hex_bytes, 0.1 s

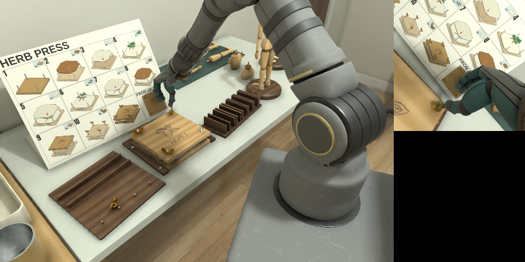R -105 510 809, 0 100 -1, -76 1 65, 30, tips 16 18 104, 17 61 105, 3 61 105. Base. Camera 586, -2 61 79, 100 2 0

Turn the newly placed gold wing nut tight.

8157C1859800800800BBF7F27D9807800800800800800800800800800
